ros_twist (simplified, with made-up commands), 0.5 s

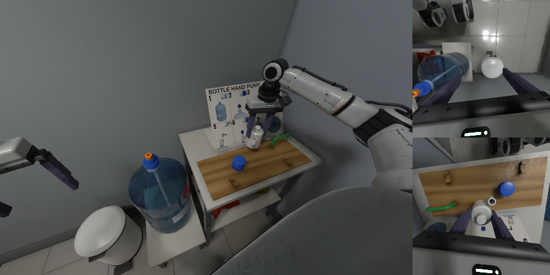R 437 -461 123, 0 0 -100, 40 92 0, 56. L 504 248 155, 0 0 -100, 0 100 0, 128. Base. Head -30 41. Camera 143 -42 508, 65 -37 -66, -50 -87 0

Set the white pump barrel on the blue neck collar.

right_twist: {linear: {x: 0.062, y: 0.214, z: 0.042}, angular: {x: 0.00, y: -0.01, z: 1.47}}
right_gripper: {position: 0.049}
left_twist: {linear: {x: 0.000, y: 0.000, z: 0.000}, angular: {x: 0.00, y: 0.00, z: 0.00}}
left_gripper: {position: 0.128}
cmd_vel: {linear: {x: 0.000, y: 0.000}, angular: {z: 0.000}}
head: {pan: 0.00, tilt: 0.00}
